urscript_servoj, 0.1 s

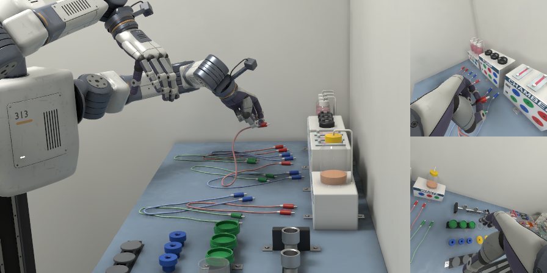R joints 124 8 -79 95 -92 101 -93, 445 77 345, 0 0 -100, 100 0 0, 96, tips 15 -12 123, 21 106 124, 4 106 125, -13 107 122, -28 104 102. L joints 57 88 -44 126 53 -116 141, 417 514 164, 41 14 -90, 32 -95 0, 0, tips 18 -35 106, 19 -56 108, 6 -44 64, -10 -43 56, -22 -42 51. Torso joints 625. Base. Camera 1456 -972 614, -62 74 -25, 78 63 -5
servoj([2.1719, 0.1348, -1.3771, 1.6621, -1.5979, 1.7613, -1.6214]) # right
rq_move(0) # right
set_thumb([0.015, -0.012, 0.123]) # right
set_index([0.021, 0.106, 0.124]) # right
set_middle([0.004, 0.106, 0.125]) # right
set_ring([-0.013, 0.107, 0.122]) # right
set_little([-0.028, 0.104, 0.102]) # right
servoj([0.9919, 1.5381, -0.7758, 2.2052, 0.9282, -2.0306, 2.4593]) # left
rq_move(254) # left
set_thumb([0.018, -0.035, 0.106]) # left
set_index([0.019, -0.056, 0.108]) # left
set_middle([0.006, -0.044, 0.064]) # left
set_ring([-0.010, -0.043, 0.056]) # left
set_little([-0.022, -0.042, 0.051]) # left
set_torso([0.625])
set_base([0.000, 0.000, 0.0000])

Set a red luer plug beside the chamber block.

servoj([2.1699, 0.1350, -1.3783, 1.6596, -1.5991, 1.7599, -1.6243]) # right
servoj([1.0551, 1.4901, -0.8578, 2.1916, 0.9003, -2.0416, 2.4711]) # left
rq_move(255) # left
set_thumb([0.018, -0.039, 0.104]) # left
set_index([0.020, -0.051, 0.106]) # left
set_middle([0.006, -0.045, 0.063]) # left
set_little([-0.021, -0.041, 0.052]) # left
set_base([0.000, 0.000, 0.0001])
